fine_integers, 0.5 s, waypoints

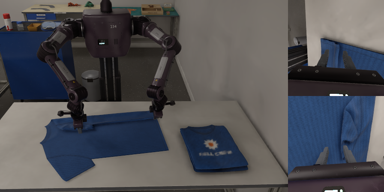R 464 -200 860, -36 -1 -93, -93 0 36, 42. L 389 253 856, -58 0 -82, 82 0 -58, 40. Base. Camera 1684 -48 1753, -85 15 -50, 17 99 1
46376,-20033,85983,20151,-20171,-3699,4248,38859,25322,85576,-18749,-18633,5900,3965,0,0,0

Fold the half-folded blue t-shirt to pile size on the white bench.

48059,-20091,89061,20758,-20775,-2724,4548,41120,25244,88594,-19826,-19739,4439,4365,-1,-2,1
